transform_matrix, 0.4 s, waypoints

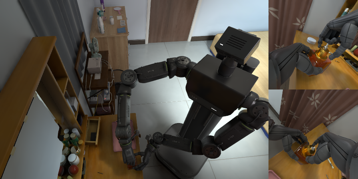R 565 -140 840, -1 -4 -100, 47 88 -4, 25, tips 12 13 105, 13 65 106, 6 37 62, -8 34 56, -18 33 50. L 550 -132 792, 72 -56 -41, -62 -78 -1, 53, tips 17 -9 105, 17 -76 107, 4 -74 105, -10 -75 102, -23 -72 92. Base. Camera 771 92 1805, -47 -46 -75, -70 72 0
right matrix: -0.881 0.472 -0.006 0.565 0.472 0.881 -0.038 -0.140 -0.013 -0.036 -0.999 0.840; gripper: 0.025; thumb: 0.012 0.013 0.105; index: 0.013 0.065 0.106; middle: 0.006 0.037 0.062; ring: -0.008 0.034 0.056; little: -0.018 0.033 0.050
left matrix: 0.313 -0.621 0.718 0.550 -0.260 -0.783 -0.565 -0.132 0.914 -0.009 -0.407 0.792; gripper: 0.053; thumb: 0.017 -0.009 0.105; index: 0.017 -0.076 0.107; middle: 0.004 -0.074 0.105; ring: -0.010 -0.075 0.102; little: -0.023 -0.072 0.092
base: 0.000 0.000 0.000

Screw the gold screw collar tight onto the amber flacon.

right matrix: -0.941 -0.338 -0.003 0.564 -0.338 0.941 -0.013 -0.136 0.007 -0.011 -1.000 0.841; gripper: 0.017; thumb: 0.013 0.019 0.105; index: 0.013 0.058 0.106; middle: 0.006 0.036 0.061
left matrix: 0.315 -0.621 0.718 0.550 -0.258 -0.784 -0.565 -0.131 0.913 -0.007 -0.407 0.790; gripper: 0.039; thumb: 0.015 -0.035 0.100; index: 0.017 -0.069 0.108; middle: 0.004 -0.062 0.104; ring: -0.010 -0.072 0.103; little: -0.024 -0.073 0.092
